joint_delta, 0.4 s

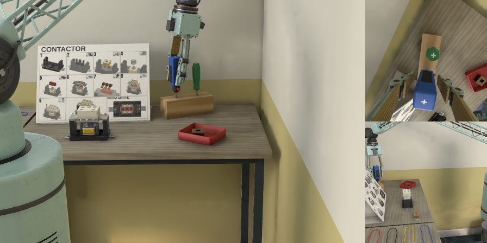R joints 74 63 53 7 71 -141, 338 -950 150, 8 16 -98, -90 44 0, 72. Torso joints 167. Base. Camera -1022 542 637, 63 -71 -31, -75 -66 -2

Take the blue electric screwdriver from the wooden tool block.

R500500500500500500456 B500500500
